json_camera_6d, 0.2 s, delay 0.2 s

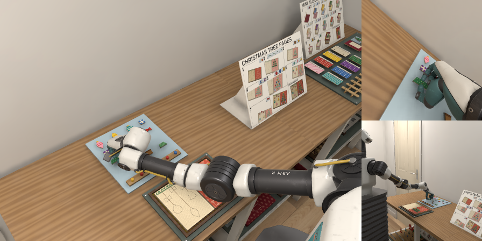R -234 146 1239, -9 70 71, -67 -57 48, 4, tips 18 32 106, 18 59 108, 7 44 66, -10 41 58, -21 40 53. Base. Camera 1008, 9 -70 -71
{"arm": {"position": [-0.234, 0.146, 1.239], "rotation": [-0.741, 0.428, -0.517, -0.666, -0.569, 0.482], "gripper": 0.004, "thumb": [0.018, 0.032, 0.106], "index": [0.018, 0.059, 0.108], "middle": [0.007, 0.044, 0.066], "ring": [-0.010, 0.041, 0.058], "little": [-0.021, 0.040, 0.053]}, "base": [0.000, 0.000, 0.000]}

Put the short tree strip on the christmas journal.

{"arm": {"position": [-0.212, 0.118, 1.204], "rotation": [-0.741, 0.430, -0.515, -0.666, -0.562, 0.490], "gripper": 0.000, "thumb": [0.018, 0.037, 0.104], "index": [0.019, 0.052, 0.105], "middle": [0.007, 0.045, 0.063], "ring": [-0.010, 0.041, 0.057], "little": [-0.021, 0.040, 0.052]}, "base": [0.000, 0.000, 0.000]}
